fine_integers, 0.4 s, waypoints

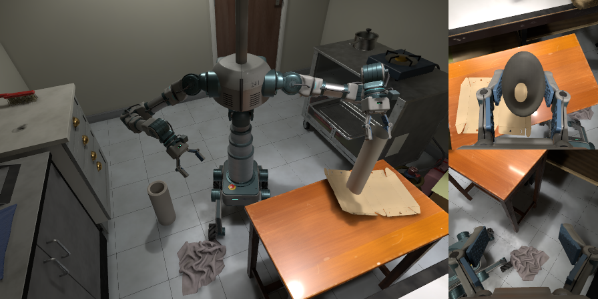R 444 -188 940, 39 66 -64, 86 -51 0, 96. L 456 467 1121, 71 6 -70, 9 -100 0, 52. Base. Camera 1167 -10 1712, -73 -6 -68, -4 100 -4
44447,-18778,93973,-21867,-12484,-10262,9600,45583,46731,112074,-28654,-1377,-11978,5237,0,0,0

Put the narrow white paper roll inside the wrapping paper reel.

44547,-18672,93949,-21911,-12507,-10212,9600,45609,46838,112030,-28645,-1366,-12002,4413,-6545,4288,-2003
